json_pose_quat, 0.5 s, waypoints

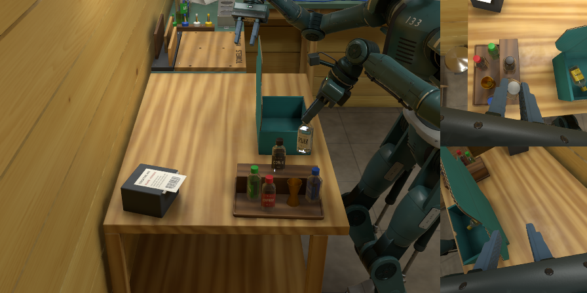R 527 -238 256, 29 60 -74, 90 -44 0, 40. L 439 228 225, 52 -15 -84, -40 -91 -8, 19. Base. Camera 798 1414 874, -10 -85 -52, -99 12 -1
{"right": {"position": [0.527, -0.238, 0.256], "rotation": [0.191, -0.791, -0.496, -0.303], "gripper": 0.040}, "left": {"position": [0.439, 0.228, 0.225], "rotation": [0.021, 0.937, -0.207, 0.279], "gripper": 0.019}, "base": [0.000, 0.000, 0.000]}

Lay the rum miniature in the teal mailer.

{"left": {"position": [0.432, 0.197, 0.264], "rotation": [-0.037, 0.872, -0.409, 0.265], "gripper": 0.014}}
